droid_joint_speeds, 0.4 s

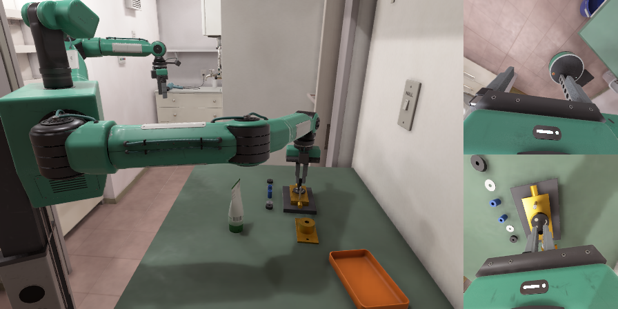R joints 91 21 -98 58 -86 85 -23, 763 -171 1096, 0 -1 -100, 86 -51 0, 11. L joints 12 120 -5 109 120 -88 14, 419 525 1319, 0 0 -100, 0 -100 0, 110. Torso joints 777. Base. Camera 189 -931 1546, 35 86 -36, 92 -38 -1

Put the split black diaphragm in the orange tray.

[0.16, 0.02, 0.06, 0.01, 0.06, 0.18, 0.00, 0.93, 0.00, 0.00, 0.00, 0.00, 0.00, 0.00, 0.00, 0.00, 0.000, 0.000, 0.000, 0.000]
